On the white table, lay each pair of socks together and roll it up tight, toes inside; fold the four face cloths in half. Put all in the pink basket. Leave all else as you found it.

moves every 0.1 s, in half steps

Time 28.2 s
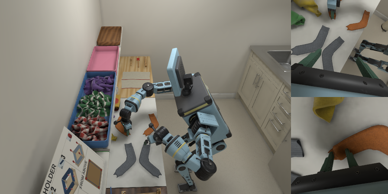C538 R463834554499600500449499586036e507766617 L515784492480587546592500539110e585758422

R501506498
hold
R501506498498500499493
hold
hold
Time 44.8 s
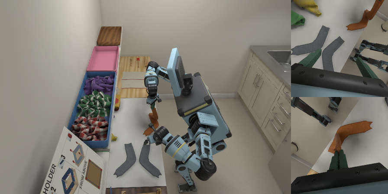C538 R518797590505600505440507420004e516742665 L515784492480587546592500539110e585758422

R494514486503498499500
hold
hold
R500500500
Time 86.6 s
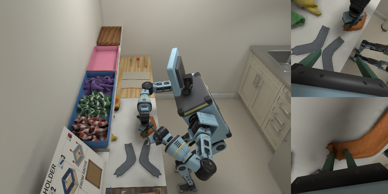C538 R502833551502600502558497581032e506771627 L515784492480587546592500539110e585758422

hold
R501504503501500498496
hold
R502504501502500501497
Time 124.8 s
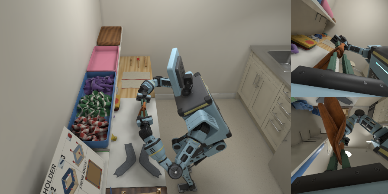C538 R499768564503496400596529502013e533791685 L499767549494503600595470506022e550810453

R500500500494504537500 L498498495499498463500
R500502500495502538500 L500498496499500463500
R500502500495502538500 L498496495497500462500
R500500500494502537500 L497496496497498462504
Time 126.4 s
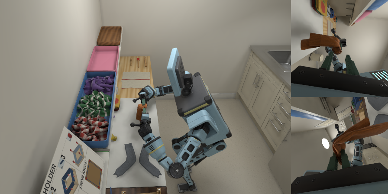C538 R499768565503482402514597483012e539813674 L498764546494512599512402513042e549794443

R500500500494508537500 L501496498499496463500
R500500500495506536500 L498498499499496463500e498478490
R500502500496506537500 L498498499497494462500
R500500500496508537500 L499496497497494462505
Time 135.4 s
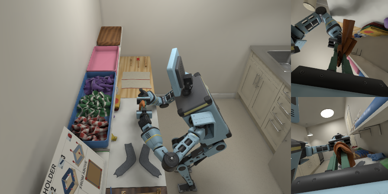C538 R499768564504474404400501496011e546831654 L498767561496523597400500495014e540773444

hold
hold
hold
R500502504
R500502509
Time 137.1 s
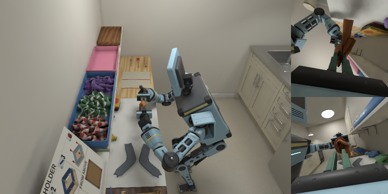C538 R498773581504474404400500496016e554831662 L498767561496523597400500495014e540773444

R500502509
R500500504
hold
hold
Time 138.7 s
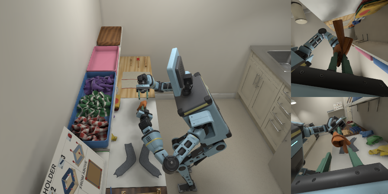C538 R497768588505526404400500495053e537805680 L498767561494514599411453502014e541783445

R496486503533500502505 L500500500505504528500
R498484499533500502500 L500500500505504530500
R499484493531500501505 L502500501503504529500e503514504
R497484489532500499500 L500498500503504529500
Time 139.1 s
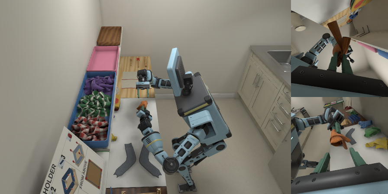C538 R497764587504552415400500495063e528792679 L498767562495510599425433503014e541787446

R497482489534500500506 L500500500503502529500
R498482490533500502500 L500500500505502530500
R498482490531500501505 L500500500505502530500
R498480490531500501500 L500500500503500529500
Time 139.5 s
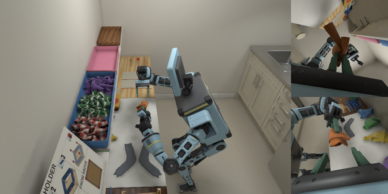C538 R496761585504571430400501495074e519779673 L498767561494506600442419502014e542792448

R498480490533500502505 L500500500503500529500
R498482487533500502500 L500498500505500530500
R498484487531500501504e478430465 L500500500505500530500
R498488483531500501500e486420472 L500500500505500530500
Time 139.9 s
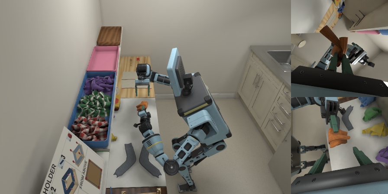C538 R496757582503586449400500496083e513765665 L498767561493502600461408500014e543796449

R497492480531500501503e489422469 L500500500503502529500
R498496474533498502500e489424460 L500498500503502529500
R499500472533498502504e494428456 L500500500503500529500
R499498472531500501500e497432451 L500500500505500530500e505514507
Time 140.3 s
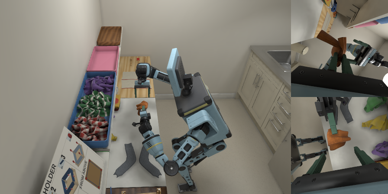C538 R496756577502596472400500495090e511748657 L498767561494499600483402498014e544800451

R499498472531500501503e499438447 L502500501505500530500
R499498472531500501500e503434443 L500498500505500530500
R499502472531500501500e507438440 L500500500503500529500
R499498477524500502500e508450447 L500500500501500523500
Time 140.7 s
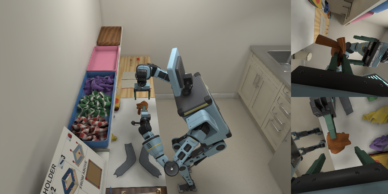C538 R495756571501600495400501495093e512734645 L498767561495495600504400496014e545804453

R500498484515500501500e506472467 L500500500500500516500
R498500495508500502500e502488483 L500500500501500507500
R498500499502500501503e501494494 L500500500
R500500500500500500500
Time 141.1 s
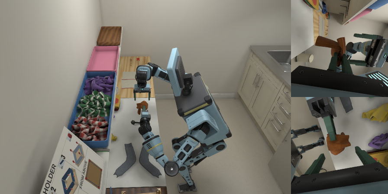C538 R495756570500600500400500496096e513730640 L498767561495495600509401495014e545805454

hold
hold
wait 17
R504506497500500500497
R507514495e503494504
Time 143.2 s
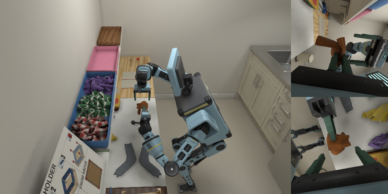C538 R495756569500600500400500496093e513730640 L498767561495495600509401495014e545805454

R508522493500498500497e507488508
R510524494e509484509
R510528494498500499497
R507528495
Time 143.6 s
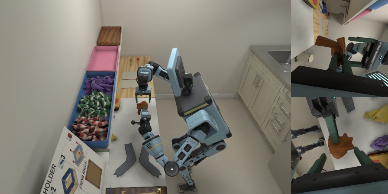C538 R498762568500600500400500495087e514728641 L498767561495495600509401495014e545805454

R504530497500500500497 L499500502
R503530499
R503532499500500500497
R501530498
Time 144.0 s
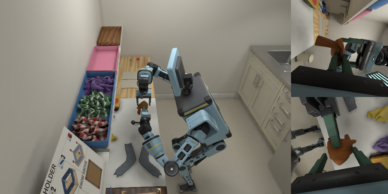C538 R498769568500600500400500495081e513731642 L498767561495495600509401495014e545805454

R500524500500500500497
R500516500
R500508500
hold
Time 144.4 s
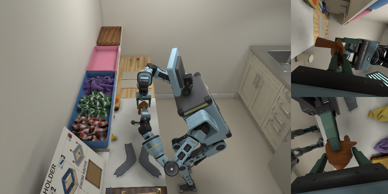C538 R498772568500600500400500495078e512733643 L498767561495495600509401495014e545805454

hold
hold
hold
hold
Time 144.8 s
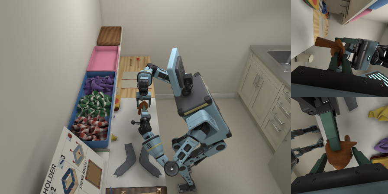C538 R498772568500600500400500495078e512734643 L498767561495495600509401495014e545805454

hold
R500500500500500500497
hold
R500500500500500500497
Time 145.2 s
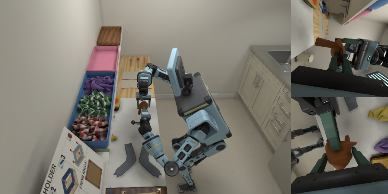C538 R498772568500600500400500495075e512734643 L498767561495495600509401495014e545805454

hold
R500500500500500500497
hold
R500500500500500500497
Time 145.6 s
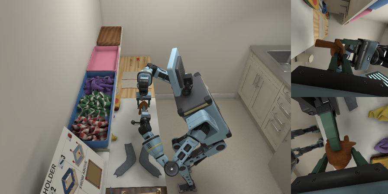C538 R498772568500600500400500495069e512734643 L498767561495495600509401495014e545805454

hold
hold
hold
R500500500500500500497
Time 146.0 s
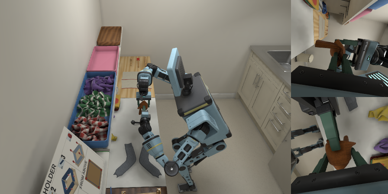C538 R498772568500600500400500495063e512734643 L498767561495495600509401495014e545805454

hold
R500500500500500500497
hold
R500500500500500500497
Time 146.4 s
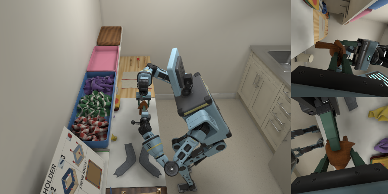C538 R498772568500600500400500495057e512734643 L498767561495495600509401495014e545805454

hold
R500500500500500500497
hold
hold
hold
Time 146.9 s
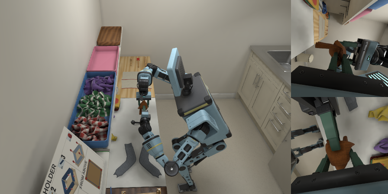C538 R498772568500600500400500495054e512734643 L498767561495495600509401495014e545805454

R500500500500500500497
hold
R500500500500500500497
hold
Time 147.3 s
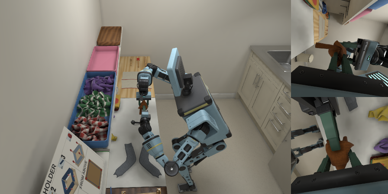C538 R498772568500600500400500495049e512734643 L498767561495495600509401495014e545805454

R500500500500500500497
hold
R500500500500500500497
hold
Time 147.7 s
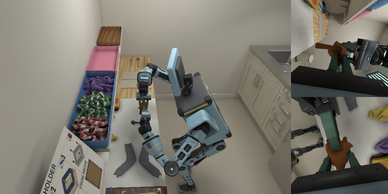C538 R498772568500600500400500495043e512734643 L498767561495495600509401495014e545805454

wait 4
R500500500500500500503
hold
R500500500500500500497
hold
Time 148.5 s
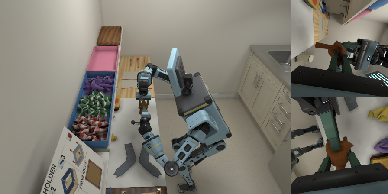C538 R498772568500600500400500495046e512734643 L498767561495495600509401495014e545805454

hold
R500500500500500500497
hold
R500500500500500500497
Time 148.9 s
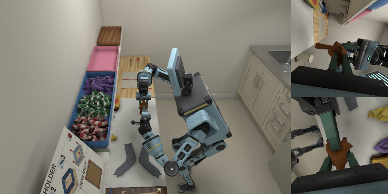C538 R498772568500600500400500495040e512734643 L498767561495495600509401495014e545805454

hold
R500500500500500500497
hold
R500500500500500500497
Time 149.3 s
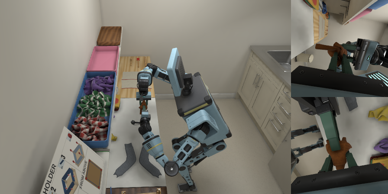C538 R498772568500600500400500495035e512734643 L498767561495495600509401495014e545805454

hold
R500500500500500500497
hold
R500500500500500500497
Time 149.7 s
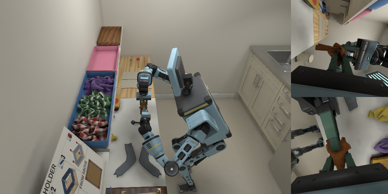C538 R498772568500600500400500495030e512734643 L498767561495495600509401495014e545805454

hold
R500500500500500500497
hold
hold
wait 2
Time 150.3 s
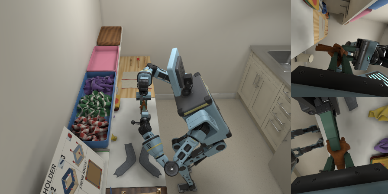C538 R498772568500600500400500495025e512734643 L498767561495495600509401495014e545805454

L500500500500500500506
hold
R500498500500500500497
R500498500500500500496
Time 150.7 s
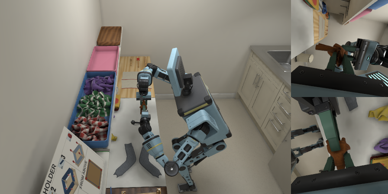C538 R498772568500600500400500495023e512734643 L498767561495495600509401495020e545805454

L501500498
L500500491
L501502482
L502502476
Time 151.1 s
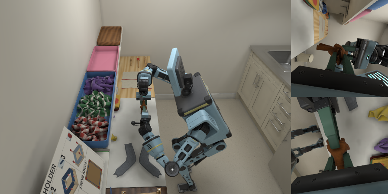C538 R498772568500600500400500495021e512733643 L498767559495495600509401495020e546805453

R500500500500500500497 L503500474
R500500500500500500496 L502500471
L502502471
L502502471
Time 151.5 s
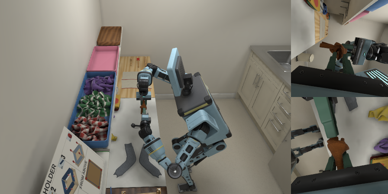C538 R498772568500600500400500495019e512734643 L498767554495495600509401495020e550806450

L500502475
L499500481
L501500489
L500500496
